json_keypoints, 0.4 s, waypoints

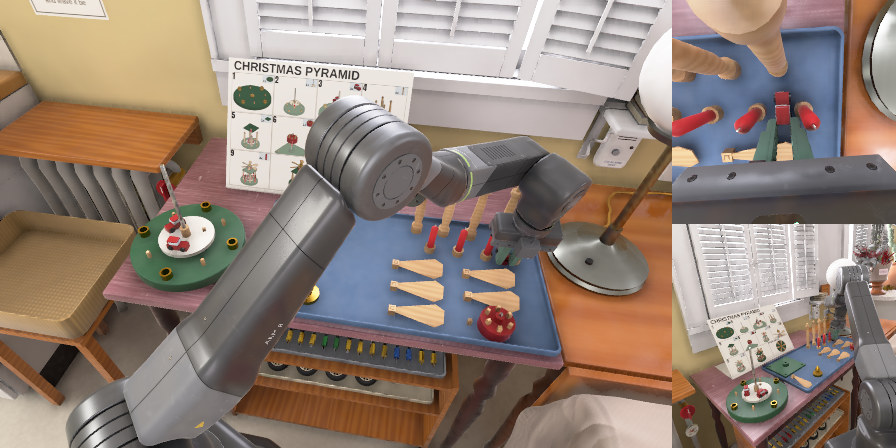R 690 -291 32, 17 8 -98, 43 -90 0, 15. Base. Camera 61 -282 643, 60 38 -70, 54 -84 1
{"arm": {"points": [670.1, -300.9, 149.7, 683.0, -275.2, 31.9, 697.9, -306.7, 31.8]}, "base": [0.0, 0.0, 0.000]}

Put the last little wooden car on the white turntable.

{"arm": {"points": [655.0, -285.3, 229.7, 669.4, -262.1, 111.9, 682.2, -289.1, 111.9]}, "base": [-0.3, 0.1, 0.000]}
